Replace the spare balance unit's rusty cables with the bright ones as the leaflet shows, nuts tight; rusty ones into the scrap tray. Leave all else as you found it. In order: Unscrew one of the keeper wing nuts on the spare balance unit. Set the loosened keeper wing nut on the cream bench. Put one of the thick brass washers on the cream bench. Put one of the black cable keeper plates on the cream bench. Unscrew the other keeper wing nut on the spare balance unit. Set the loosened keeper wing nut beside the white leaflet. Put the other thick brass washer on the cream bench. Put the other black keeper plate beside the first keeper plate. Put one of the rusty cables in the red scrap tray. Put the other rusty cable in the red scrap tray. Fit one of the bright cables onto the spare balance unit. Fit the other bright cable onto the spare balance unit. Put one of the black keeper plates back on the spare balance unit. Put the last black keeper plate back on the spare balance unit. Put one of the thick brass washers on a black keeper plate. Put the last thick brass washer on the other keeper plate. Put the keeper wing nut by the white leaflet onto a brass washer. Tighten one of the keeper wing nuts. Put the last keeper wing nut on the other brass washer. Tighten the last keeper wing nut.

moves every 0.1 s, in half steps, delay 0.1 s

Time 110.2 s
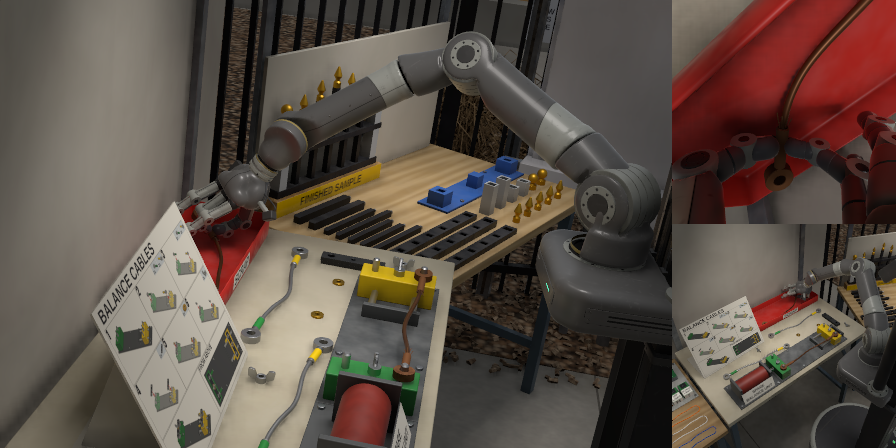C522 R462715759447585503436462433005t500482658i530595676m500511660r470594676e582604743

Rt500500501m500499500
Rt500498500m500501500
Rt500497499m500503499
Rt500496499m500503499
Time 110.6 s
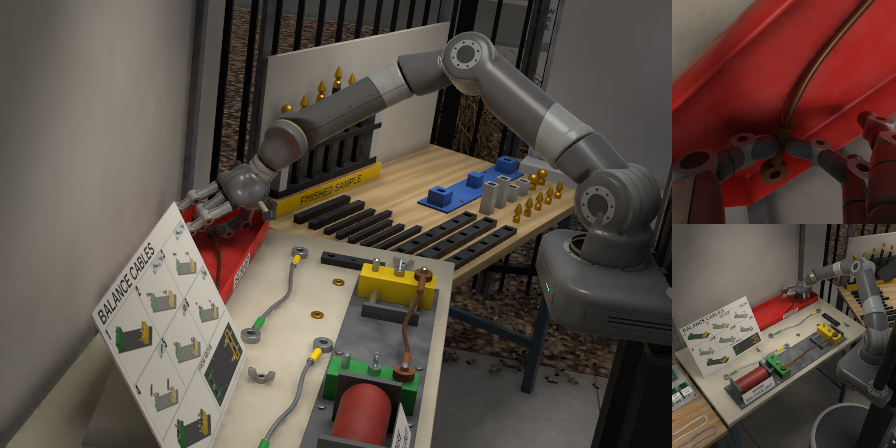C522 R462715759447585503436462433009t500480659i530595676m500512661r470594676e582604743

Rt500492500i500509496m500510499r500509496
Rt500486501i500519490m500516499r500519490
Rt500492500i500520489m500513500r500520489
Rt500496500i500515490m500507501r500516489
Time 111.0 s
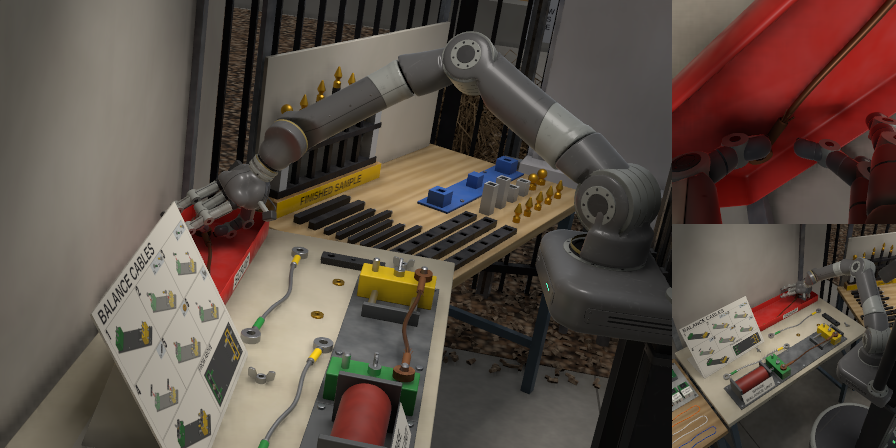C522 R462715759447585503436462433029t500471659i530607670m500524659r470607671e582604743

Rt500501499i500509493r500511492
Rr500505496
Ri500506495
Rr500505496
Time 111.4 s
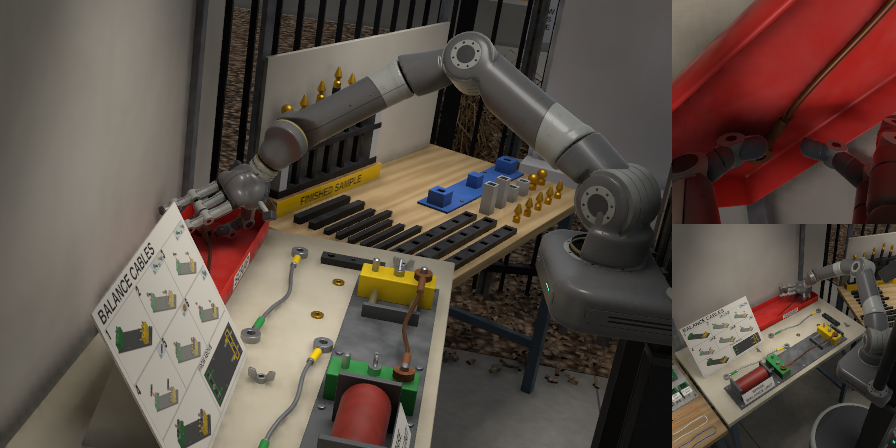C522 R462715759447585503436462433034t500470658i530616664m500528660r470618663e582604743

Ri500505496r500505495
Ri500505496r500505496
Ri500505496r500504496
R500488500i500504496r500505496
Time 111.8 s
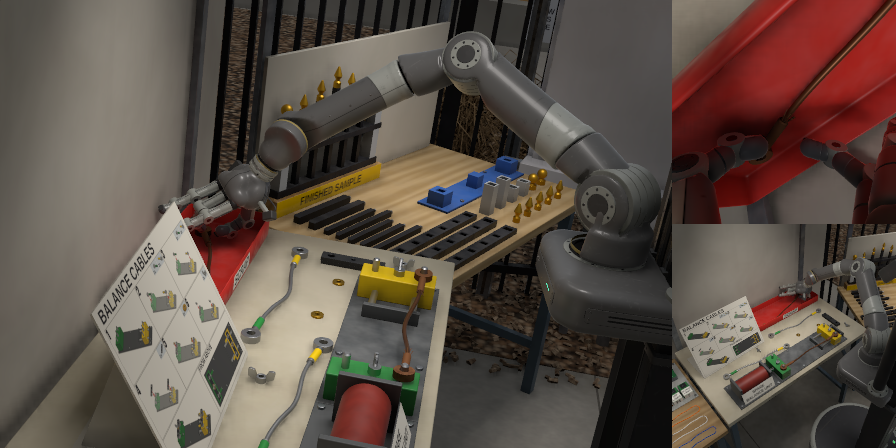C522 R462715759447585503436462433034t500470658i530620661m500528660r470621660e582604743

R500468500i500503497r500502498
R505448494
R515434484500502497500
R531442456498508496500r500502498
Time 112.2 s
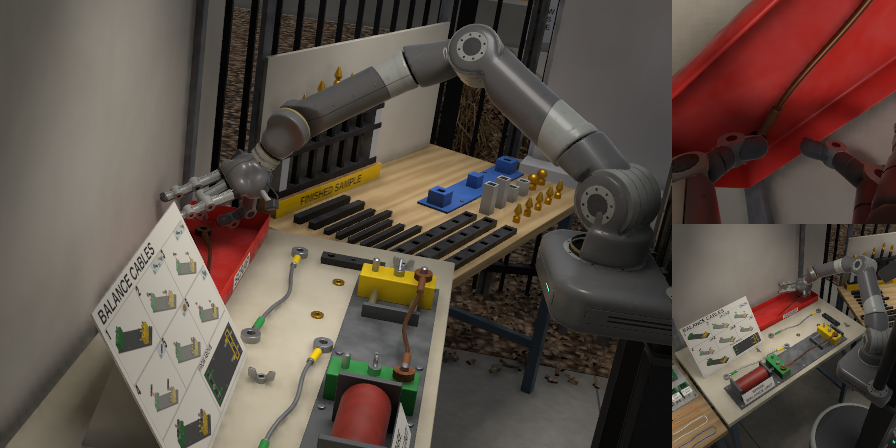C522 R463708758447585503436462433034t500470658i530624657m500528660r470623658e584600742

R555470420497514492500
R571492402496518489500
R575496398496518489500
R576496396496518489500
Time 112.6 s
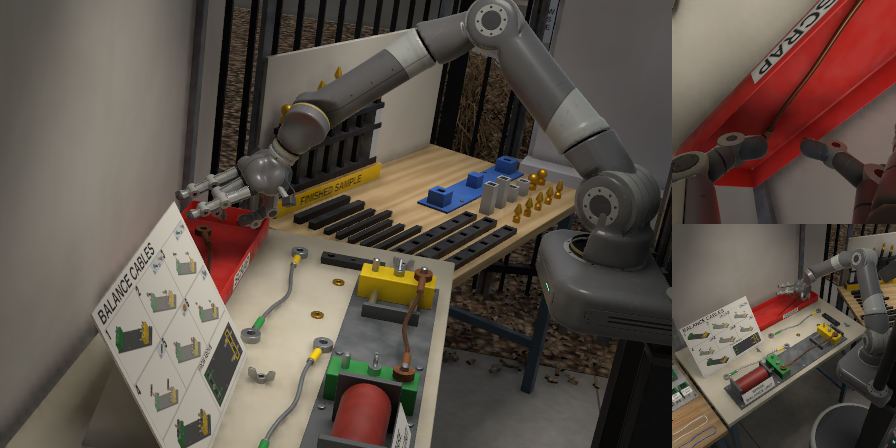C522 R476700740452588507427465442034t500470658i530624657m500528660r470622659e587582729

R576496396495520488500
R576498396494520489500
R576498396494520489500
R576496396494518489500
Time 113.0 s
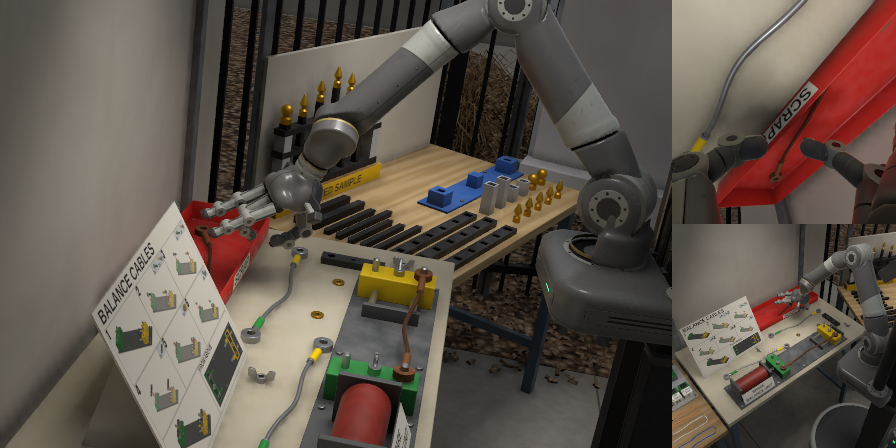C522 R494700718460591510417468455034t500470658i530624657m500528660r470622659e591568709

R574496395494518489500
R576498396494520489500
R577498395494520489500e530474441
R576498393492518491500e532476451
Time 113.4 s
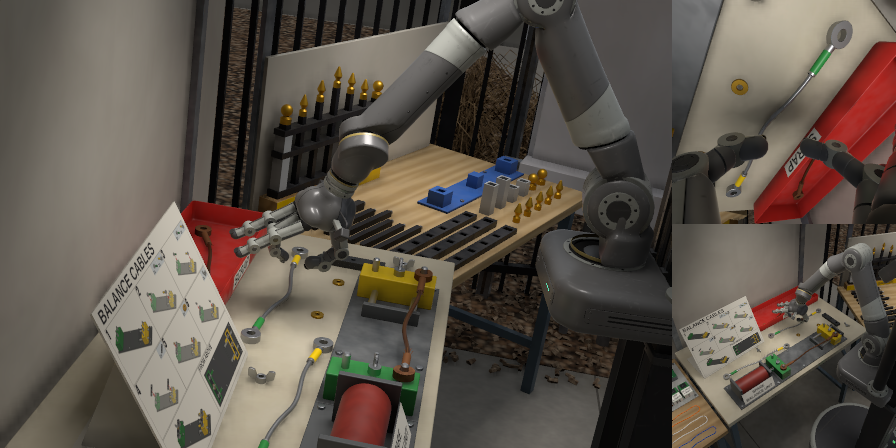C522 R511699695467594511409472470034t500470658i530624657m500528660r470622659e598560691

R576498396492518491500e533480454
R575498398491520492500e533482457
R575498398491520492500e533484463
R576498396491520492500e532488467
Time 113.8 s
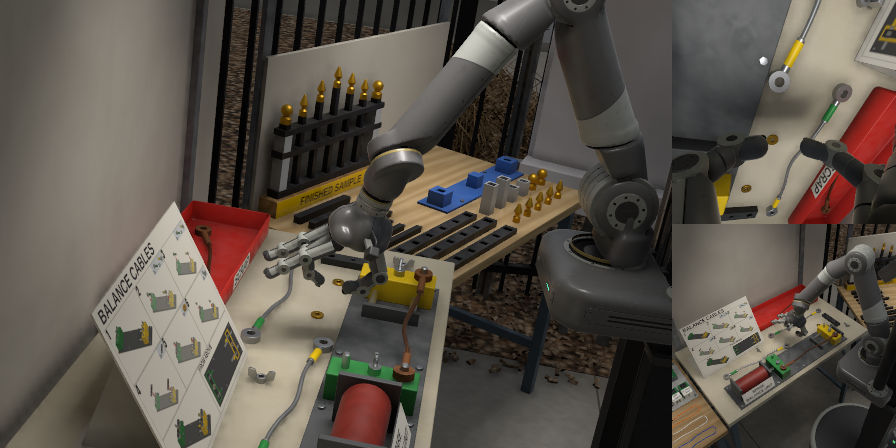C522 R527698674473596510405475484034t500470658i530624657m500528660r470622659e606555680

R576498396491520492500
R575496398490518494500
R572496401490518494500
R565498411491516495500
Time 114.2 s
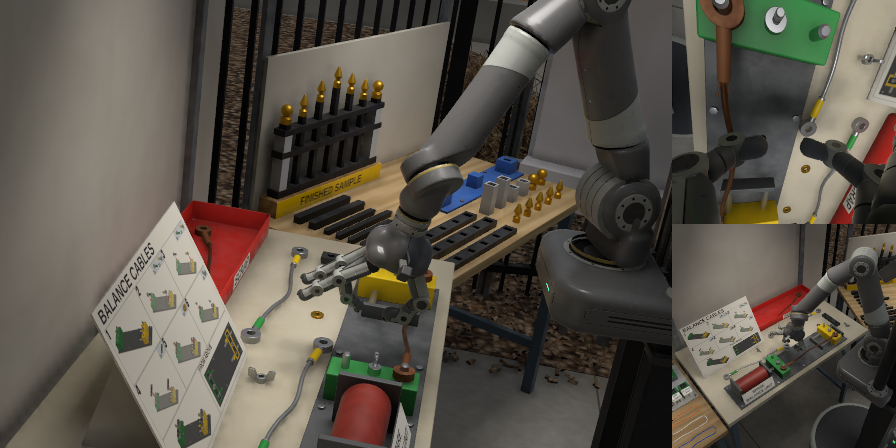C522 R546697649479598506402479503034t500470658i530624657m500528660r470622659e614552673

R555500426493514496500
R543498442493510496500
R530498460494508498500
R516500476
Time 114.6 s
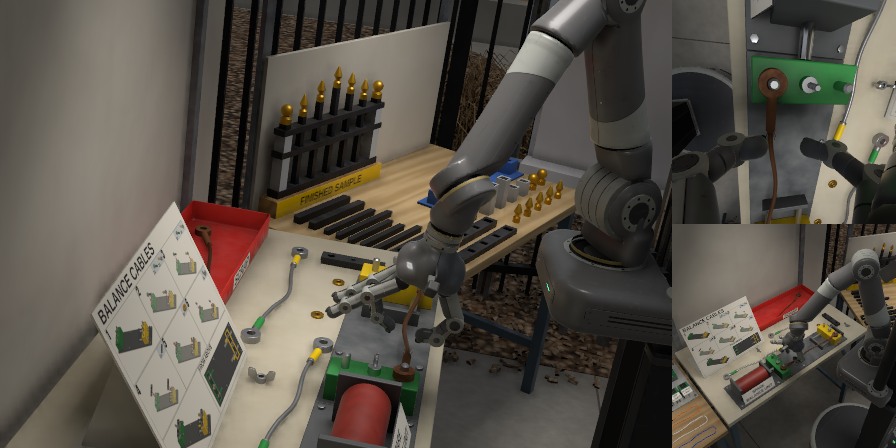C522 R558697634482598504403482514034t500470658i530624657m500528660r470622659e618551669

hold
R501500499499500499500
hold
R500500500
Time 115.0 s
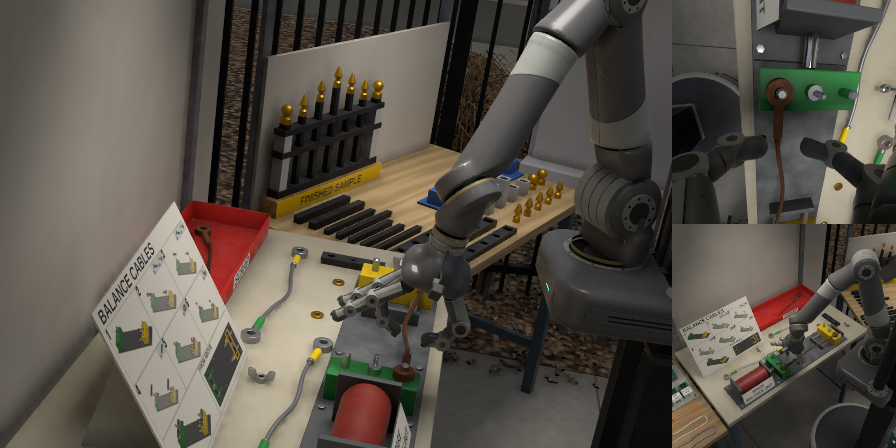C522 R559697632483598503403482515034t500470658i530624657m500528660r470622659e619551668

R500508500t500505500m500494499r500502498
R500520500
R500530500
R500536500t500503500m500495500r500503497
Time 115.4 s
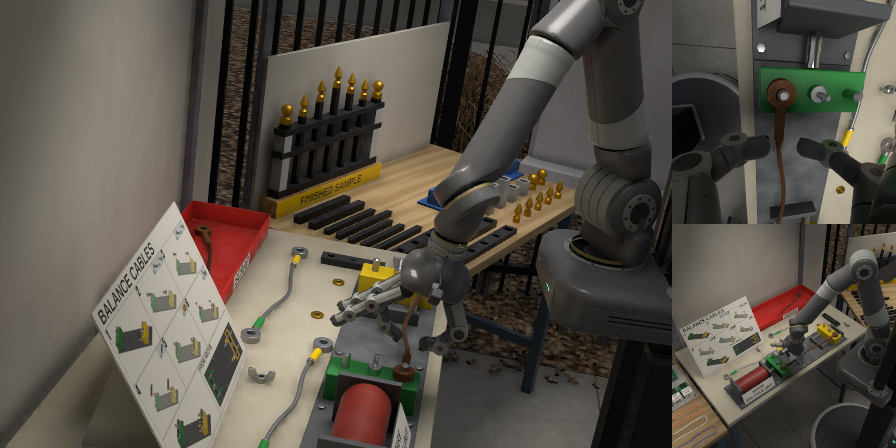C522 R559699632483598503403483515028t500473658i530624657m500524660r470622660e617552667

R501536501t500502500m500495500
R501530501t500503500
R500520503t500503500m500495500
R500510500t500504500m500495500
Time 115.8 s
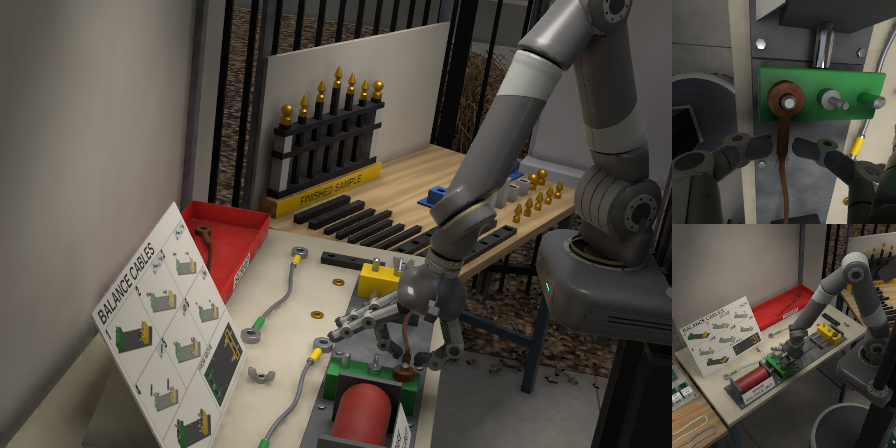C522 R559707632483598503403483515019t500476658i530624657m500519660r470621660e611554663

R500502500t500504500
Rt500504500m500495500
Rt500504500m500495500
Rt500504500m500499500
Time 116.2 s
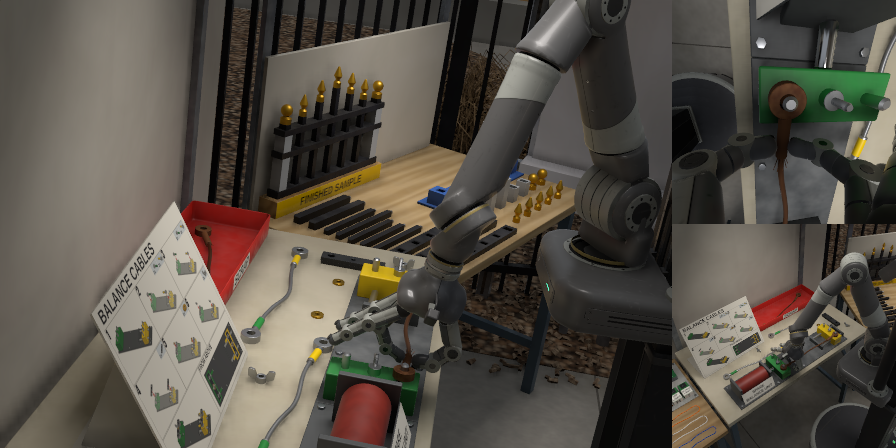C522 R559708632483598503403483515011t500480658i530624657m500514660r470621660e610555662

Rt500502498i500499501m500496498r500503497
Rt500506495i500494505m500488492r500500499
Rt500511492i500493506m500480487r500496503
R500498500t500512493i500492506m500480488r500494505
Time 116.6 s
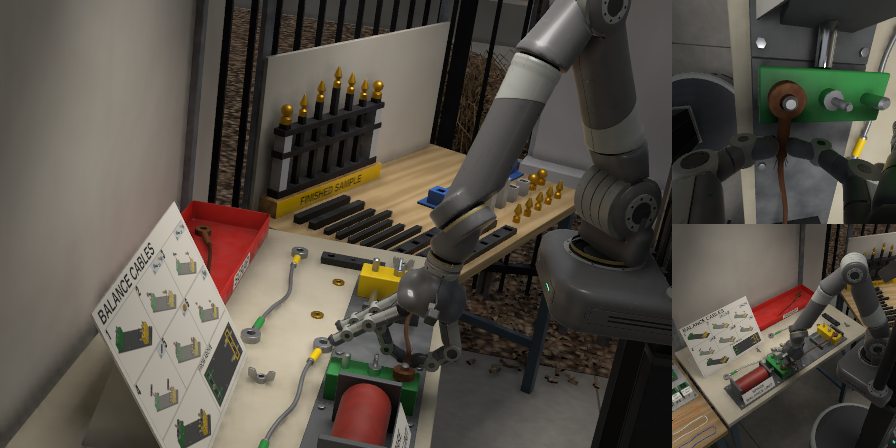C522 R559708632483598503403483515006t500482657i530622660m500512659r470619662e611555662

Rt500512493i500492506m500480488r500494504
Rt500513493i500492506r500496503
R500498500i500492505r500496502
Ri500492505r500494504
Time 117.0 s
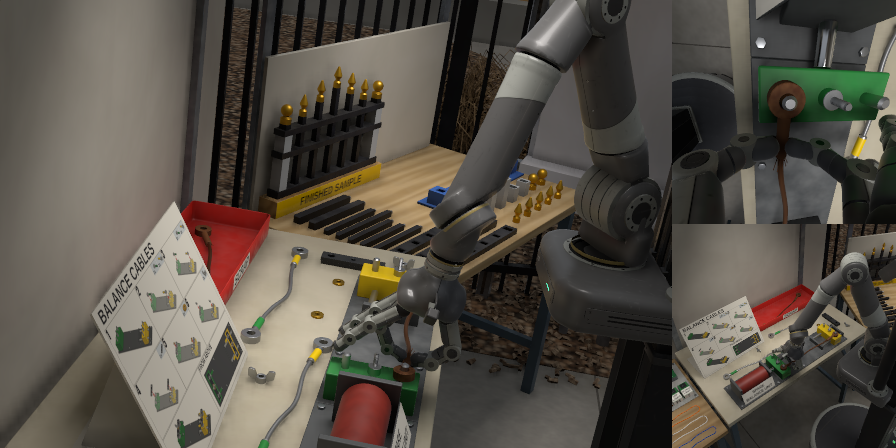C522 R559708632483598503403483515005t500483657i530613666m500511659r470611668e611555662

R500498500i500492505r500496503
R500498500i500492505r500494503
Ri500492505r500497501
R500498500i500493504r500499500
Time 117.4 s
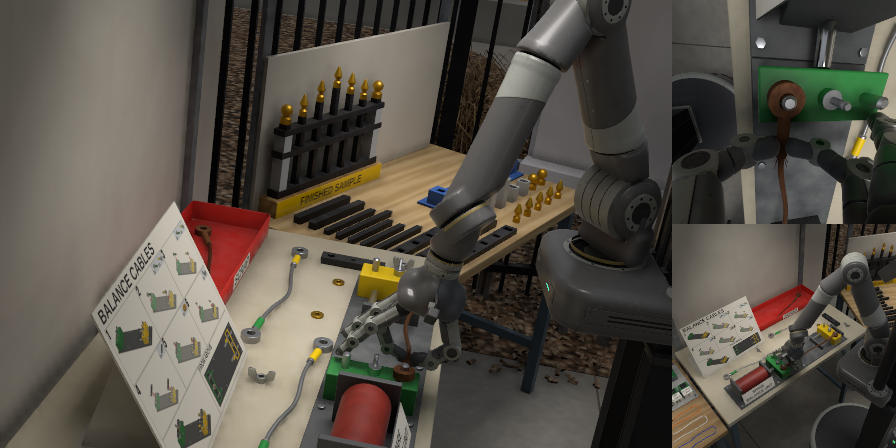C522 R559707632483598503403483515005t500483657i530603673m500511660r470604672e611555663

R500494500r500496502
R500490500r500494503
R500484500
R501476499
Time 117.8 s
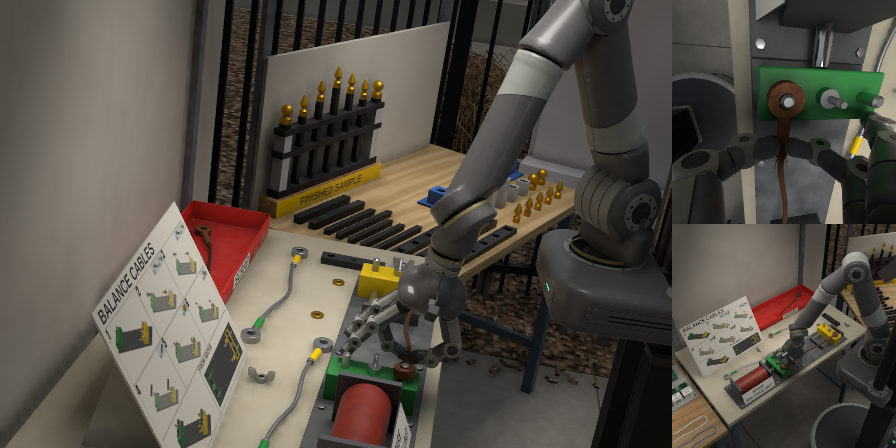C522 R559706632483598503403482515005t500483657i530597676m500511660r470600674e612554663

R501470499i500499500r500497501
R500468500
R500474500i500499500r500497501
R500482500i500498500
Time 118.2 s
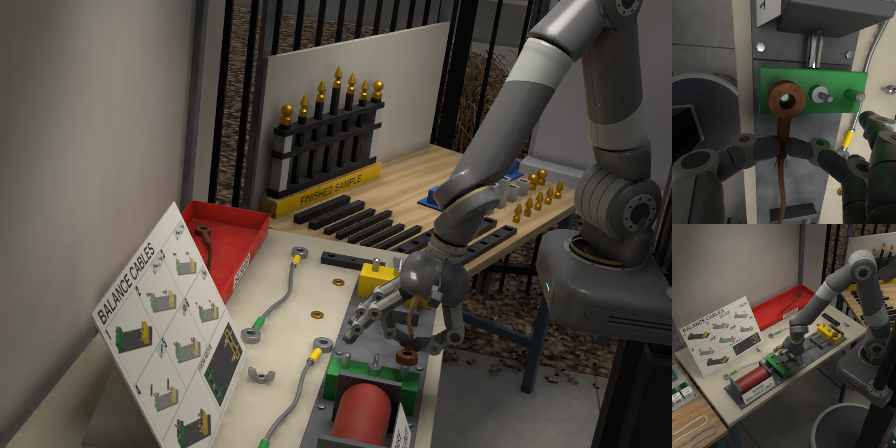C522 R559699632483598503403482515005t500483657i530596676m500511660r470596676e616552666

R500488500
hold
hold
hold
R491502516503490500500
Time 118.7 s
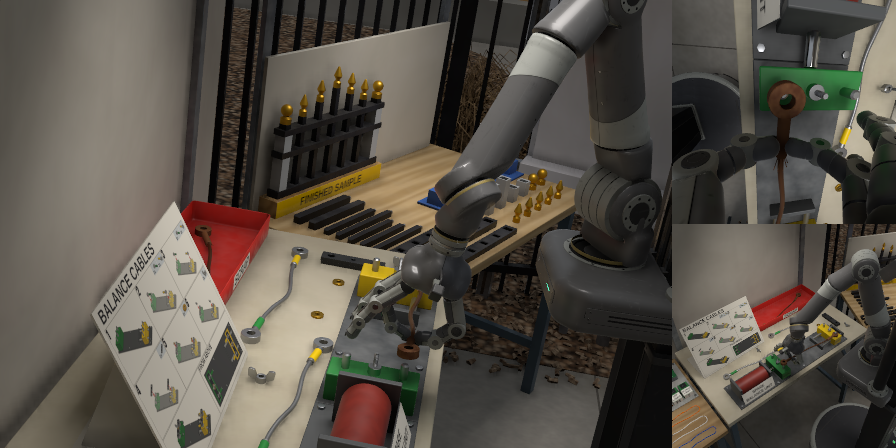C522 R559697632483598503403482515005t500483657i530594676m500511660r470595676e618551668

R482508535504478501500
R476516554507468501500
R474526565510462504500
R475548558509466505500
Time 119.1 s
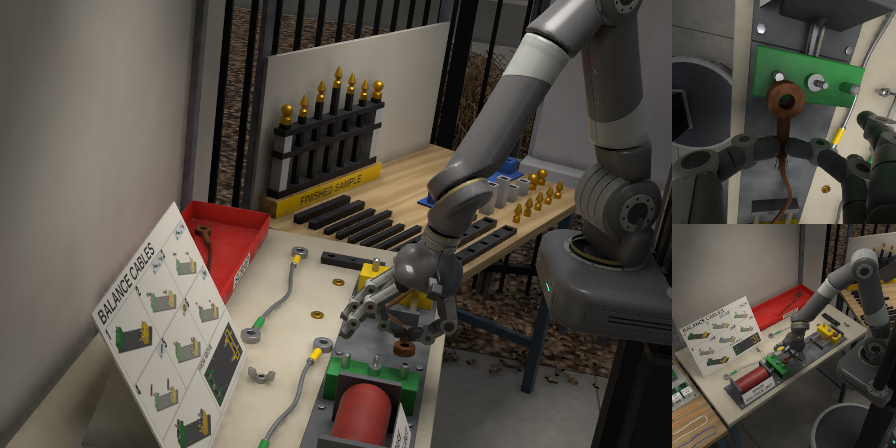C522 R556700639482598503402482499005t500483657i530594676m500511660r470595676e616552670

R481566545506476502500
R490566526504486501500
R499556510
R501538501500500503500
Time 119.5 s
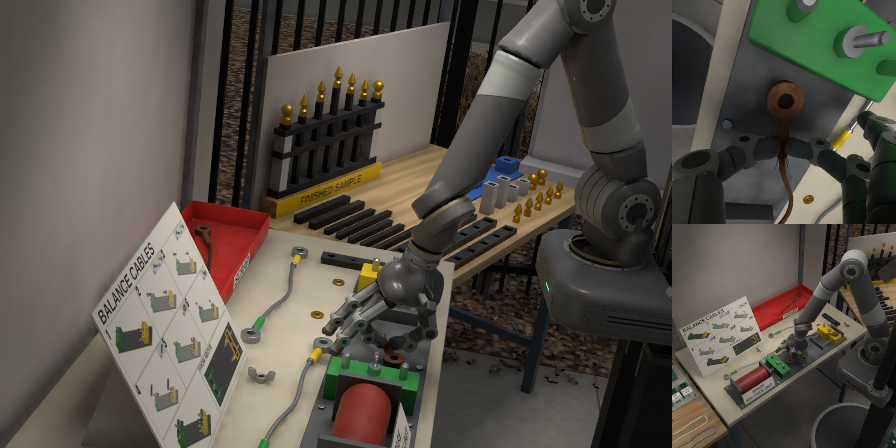C522 R551712648479598504404481479005t500483657i530594676m500511660r470595676e605556667

R500522500
R501510501
hold
hold
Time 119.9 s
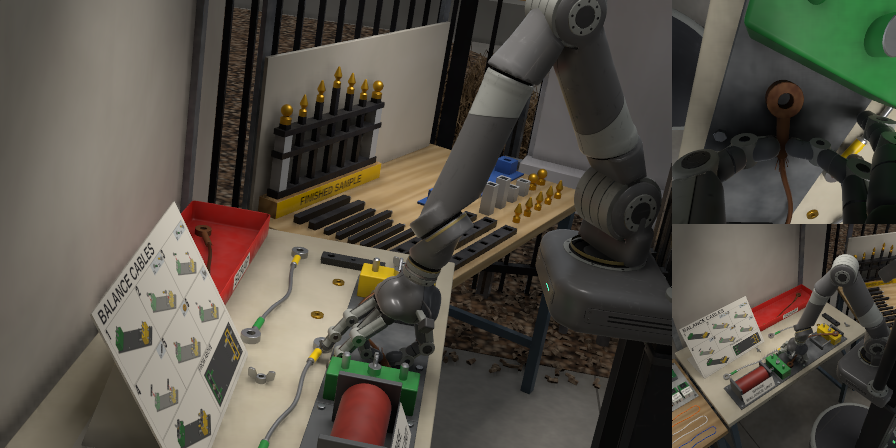C522 R551719649478598504404480478005t500483657i530594676m500511660r470595676e602560660

hold
Rt500509495m500484490
Rt500503498m500494497
Rt500499500m500501500
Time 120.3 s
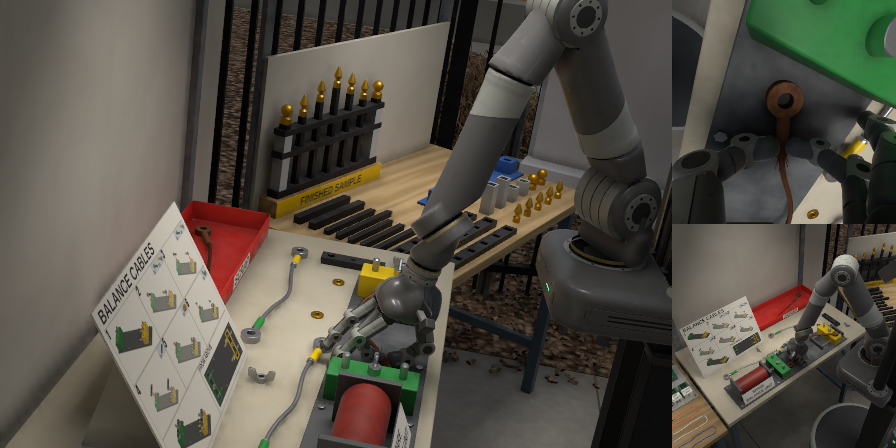C522 R551719649478598504404480479005t500483657i530594676m500512660r470595676e602560660

Rt500498500m500502500
Rt500496500m500503500
Rt500495500m500504499
Rt500488501i500514493m500513499r500514493
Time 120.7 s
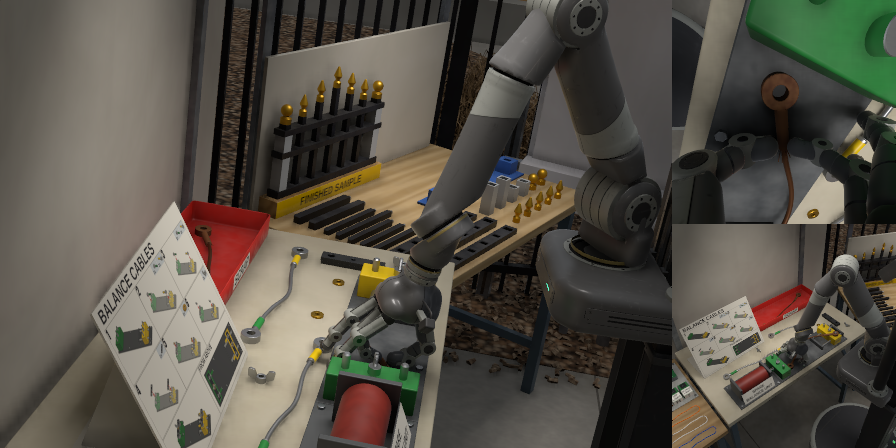C522 R552718649478598504404480479010t500481658i530594676m500514660r470595676e602560660

Rt500490501i500517491m500513500r500520489
Ri500521488r500522486
Rt500497500i500515490r500516489
Ri500512491r500511491
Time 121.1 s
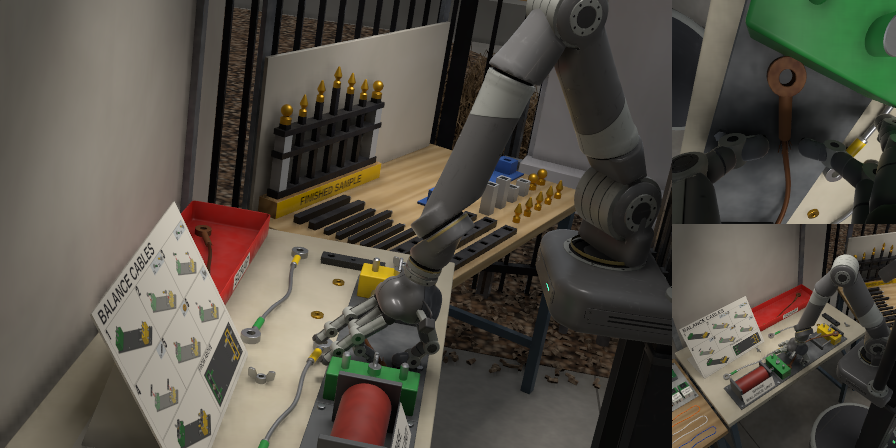C522 R552718649478598504404480479032t500471658i530613666m500527660r470615665e602560660

Ri500509493r500507494
Ri500506495
Rr500505496
Ri500501499r500505496
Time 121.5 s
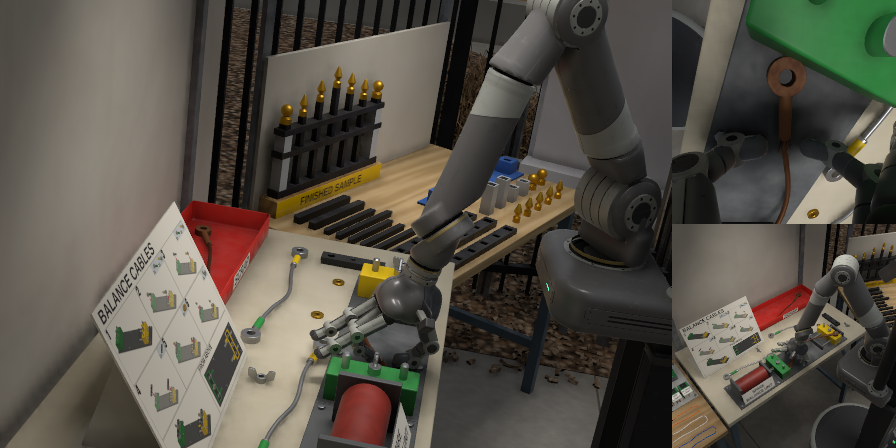C522 R552718649478598504404479479034t500470658i530624658m500528660r470620661e602560660

hold
R500498500r500503497
R500482500
R500464503
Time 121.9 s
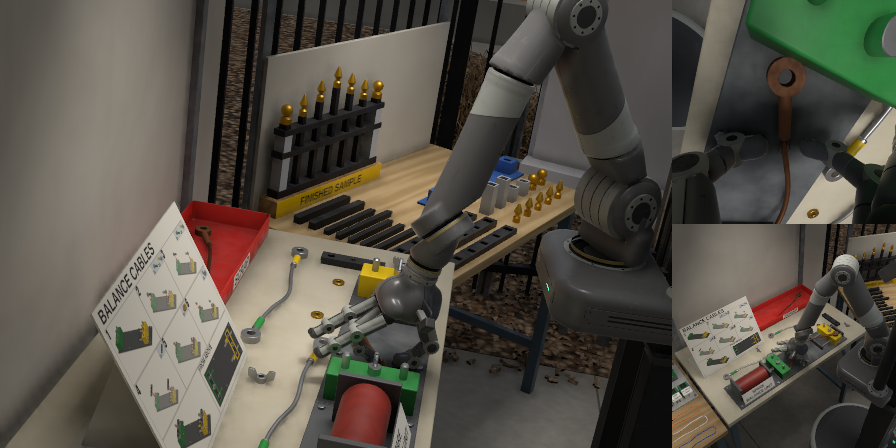C522 R552718649478598504404480479034t500470658i530625657m500528660r470624658e602560660

R504448514500506500500
R508442531499514499500
R515456561497528500500
R521472591496540502500
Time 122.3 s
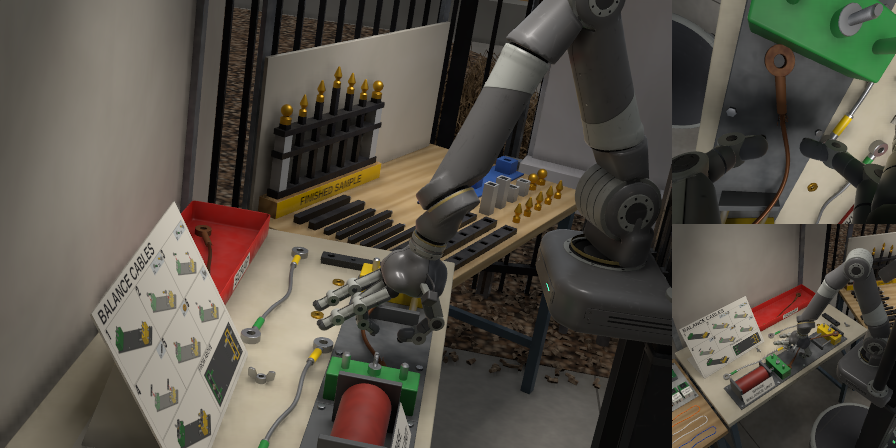C522 R553706654478597505403479487034t500470658i530625657m500528660r470625657e610554670

R523482603496546502500
R524486609496550502500
R524486609496552502500
R519488602499546501500
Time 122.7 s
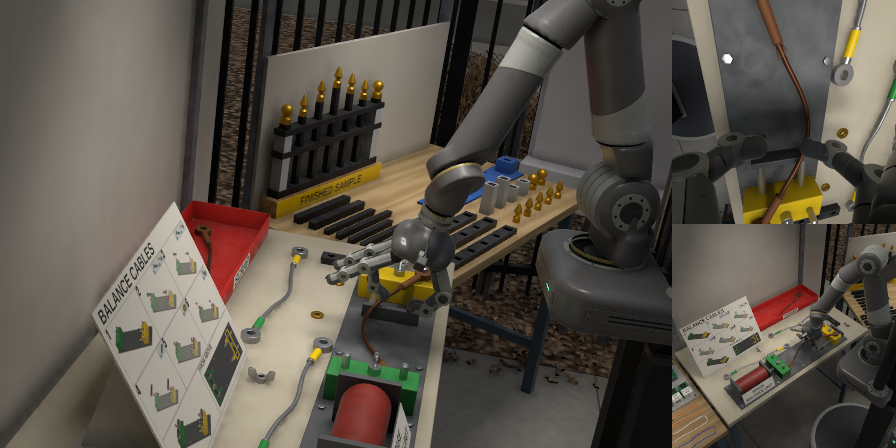C522 R557703674479597508404478519034t500470658i530625657m500528660r470625657e620550678

R511492563500528500500
hold
hold
hold
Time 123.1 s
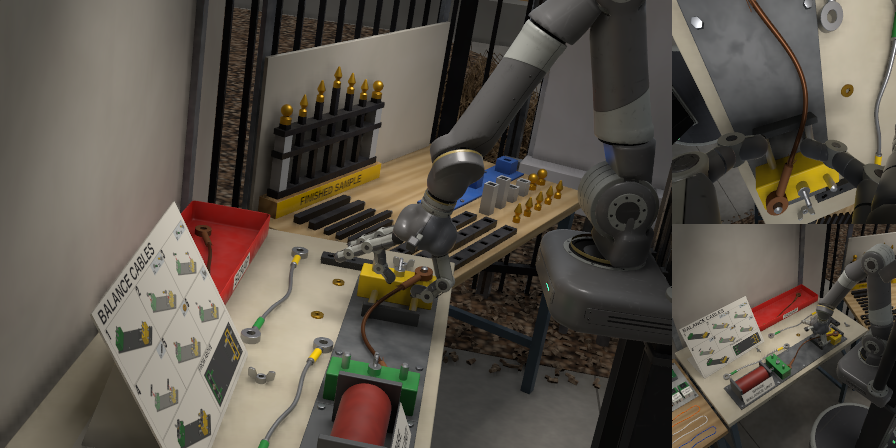C522 R560701689480597511411478540034t500470658i530625657m500528660r470625657e624548682

hold
R504498517501508499500
R509496535503516497500
R513494549504522496500
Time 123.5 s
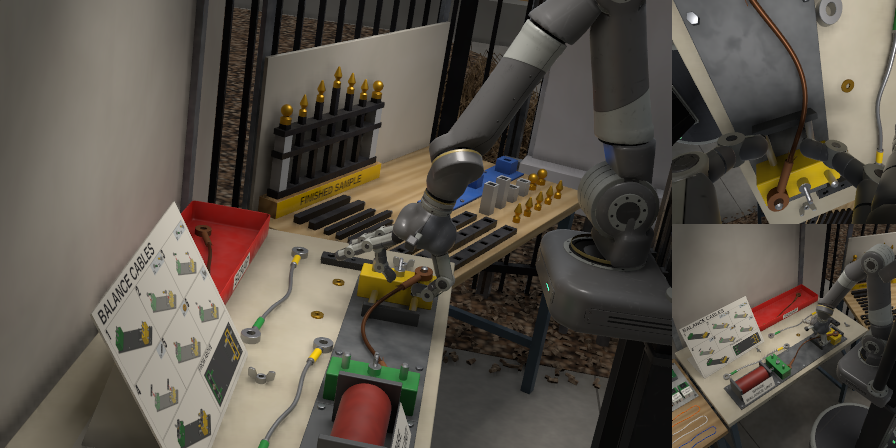C522 R560701691482597513413478543034t500470658i530625657m500528660r470625657e624548681

R515492559505526494500
R515492559505526494500
R513494554505524494500
R511496542504518496500
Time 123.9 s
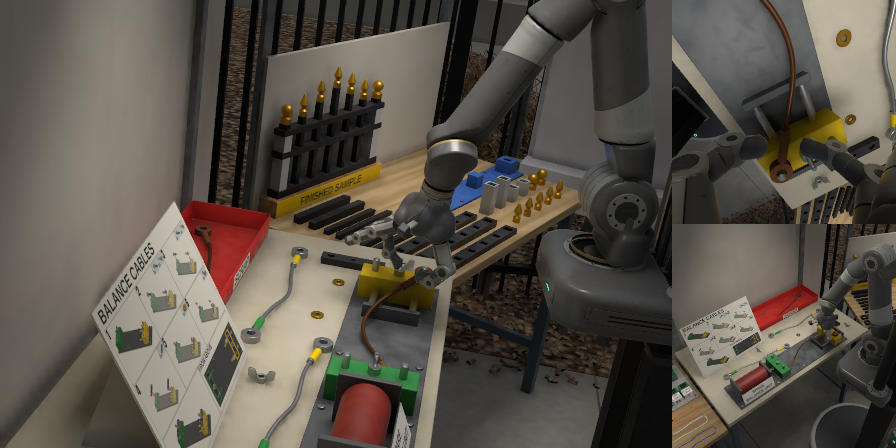C522 R564699704489598519422480559034t500470658i530625657m500528660r470625657e624548683

R506496527503512497500
R504498514
hold
hold
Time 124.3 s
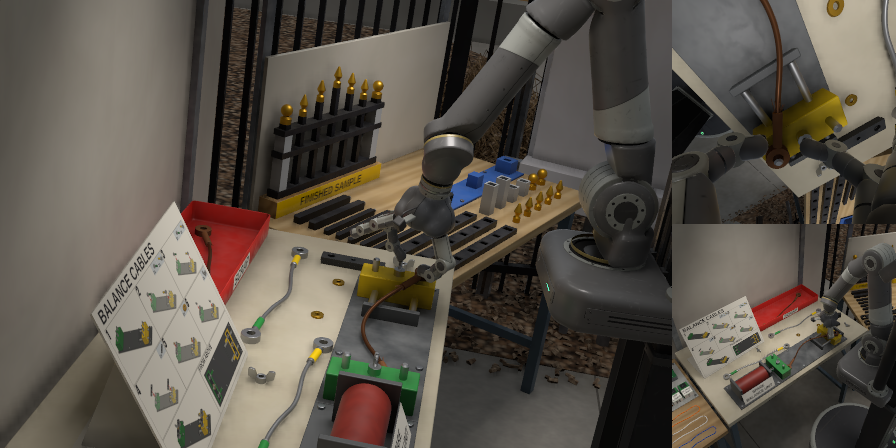C522 R565698709492598521426480564034t500470658i530625657m500528660r470625657e624548684

hold
R499510499t500505500m500495500
R500522497
R500530497m500495500
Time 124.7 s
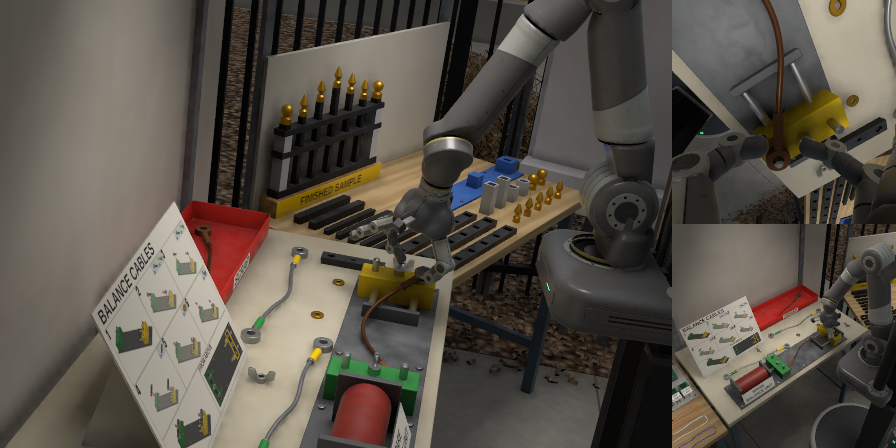C522 R565700709492597521426480564030t500472658i530625657m500526660r470625657e622549684

R500532497t500503500m500495500
R499528499t500503500m500495500e469510505
R500520500m500495500
R501512501t500504500m500495500
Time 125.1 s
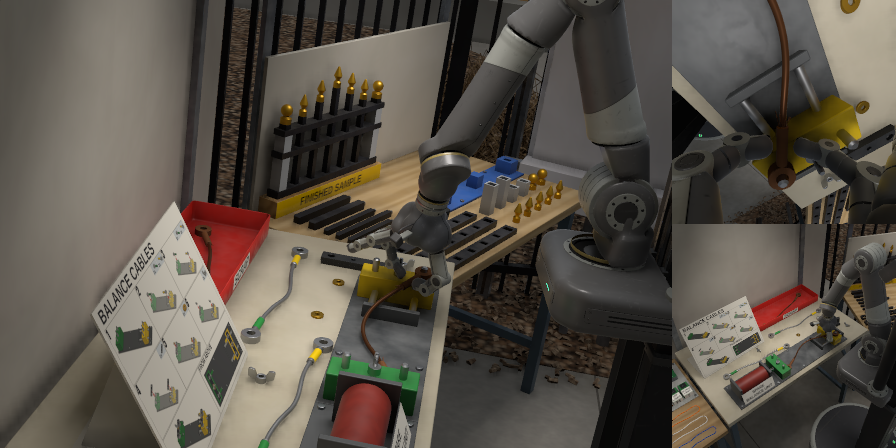C522 R565707708493597521426480564020t500476658i530625657m500520660r470625657e615551684

Rt500504500m500495500
Rt500504499m500495500
R500500500t500504499m500495500
Rt500504499m500495500
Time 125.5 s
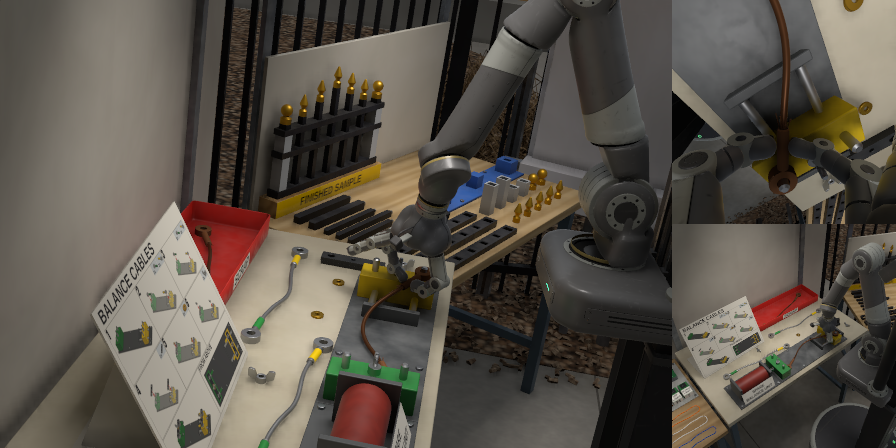C522 R565708708492597521426480564011t500480658i530625657m500514660r470625657e613552684

Rt500504500m500501500
R500500500t500501499m500496498r500499501
Rt500506496i500494505m500488493r500494505
Rt500510493i500493506m500480488r500493506
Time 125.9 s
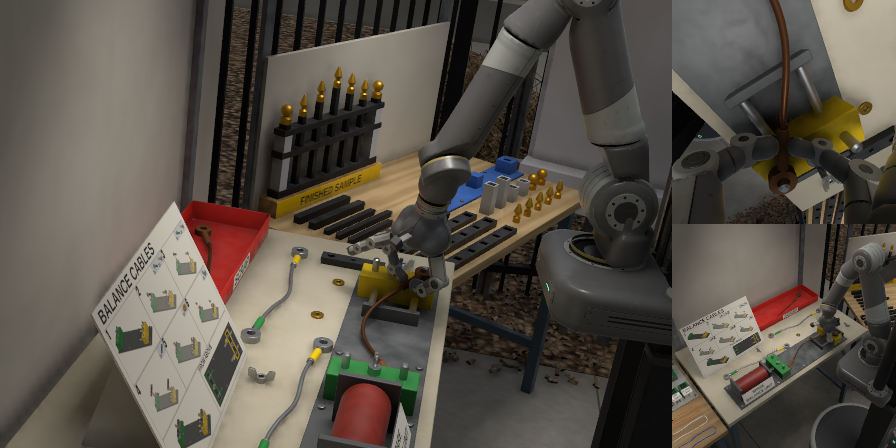C522 R565708708492597521426480564008t500482658i530625657m500513660r470624657e613552684

R500498500t500511493i500493506m500479487r500493506
Rt500513493i500492506m500479487r500492506
Ri500492506r500492506
R500498500i500492506r500492506
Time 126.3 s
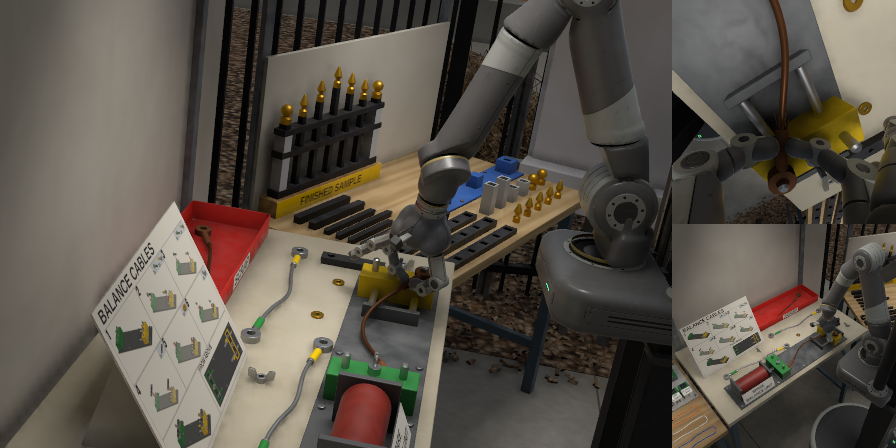C522 R565708708492597521426480564005t500483657i530615664m500511660r470615665e613552684

Ri500492505r500492505
R501496499i500492505r500492505
Ri500492505r500492505
Ri500492504r500492504
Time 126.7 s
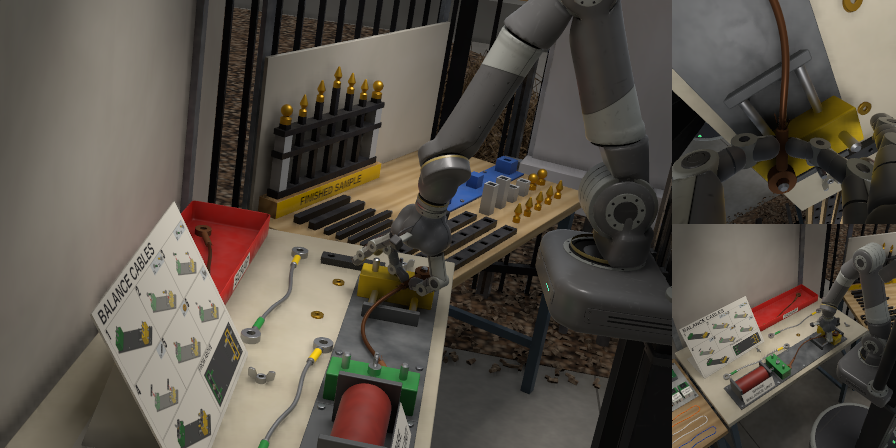C522 R565707708492597521426480564005t500483658i530606671m500511660r470606671e613552684

R500498500
R500492500
R500486500i500495502r500496502
R500478500
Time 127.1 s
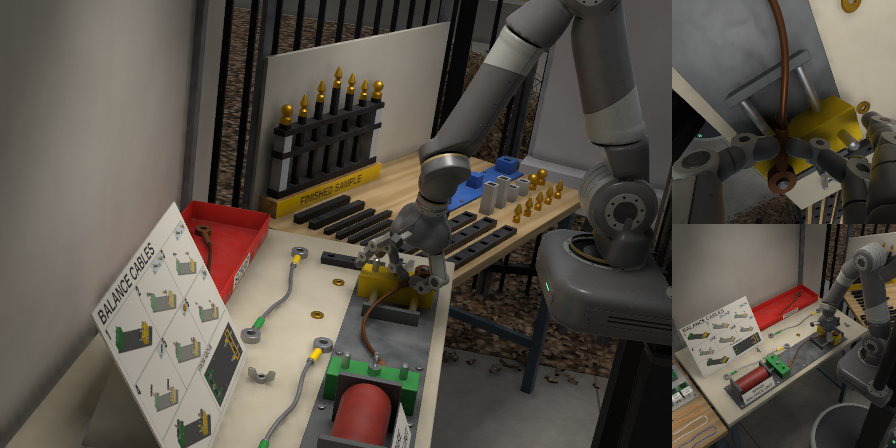C522 R565706708492597521426480564005t500483658i530599674m500511660r470599675e614551684

R500472500
R500470500
R500472500500500500500
R500478500
